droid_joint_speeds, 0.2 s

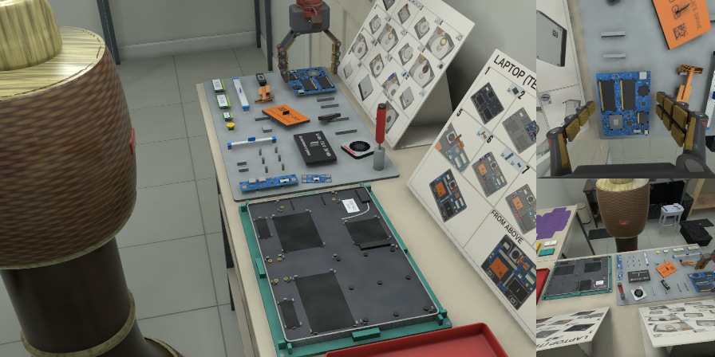R joints -35 56 22 64 1 37 -61, 609 405 891, 0 1 -100, -100 -9 0, 117. Torso joints 412. Camera 384 -1005 1539, 6 82 -56, 99 -10 -5

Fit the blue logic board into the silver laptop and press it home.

[0.01, 0.11, 0.00, -0.08, 0.00, -0.03, -0.01, 0.11, 0.000]
